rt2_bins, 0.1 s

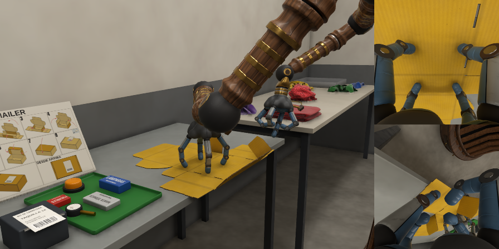R 464 -316 855, 0 36 -93, -1 93 36, 15, tips 0 0 179, 34 0 132, 0 34 132, -34 0 132. L 597 53 801, 0 0 -100, -71 71 0, 130, tips 0 75 179, 75 0 179, 0 -75 179, -75 0 179. Base. Camera -123 1105 1255, 59 -77 -23, -80 -60 -2

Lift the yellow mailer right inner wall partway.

0 129 125 107 131 127 128 236 128 128 128 128 128 128 128 128 128 128 128 128 128 128 128 128 128 128 86 128 128 128 128 128 128 128 128 128 128 128 128 128 128 128
